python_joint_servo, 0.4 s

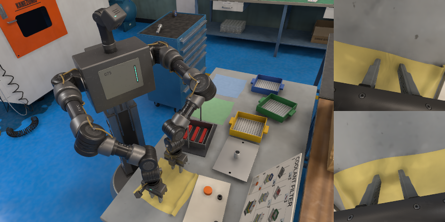R joints 86 5 -121 70 -59 6 -138, 569 -97 13, 0 0 -100, -90 -45 0, 37. L joints 87 5 -122 91 -58 -3 112, 484 72 13, 0 0 -100, 90 44 0, 37. Torso joints 793. Base. Camera 1153 -276 1041, -69 34 -64, 51 86 -9
right.servo_j([1.496, 0.079, -2.109, 1.222, -1.030, 0.106, -2.411])
right.gripper.move(0.037)
left.servo_j([1.523, 0.086, -2.129, 1.581, -1.007, -0.054, 1.953])
left.gripper.move(0.037)
torso.move(0.793)
base.move(0.000, 0.000, 0.000)

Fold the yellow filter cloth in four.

right.servo_j([1.495, 0.079, -2.109, 1.221, -1.030, 0.107, -2.412])
right.gripper.move(0.033)
left.servo_j([1.521, 0.086, -2.130, 1.579, -1.006, -0.055, 1.952])
left.gripper.move(0.033)
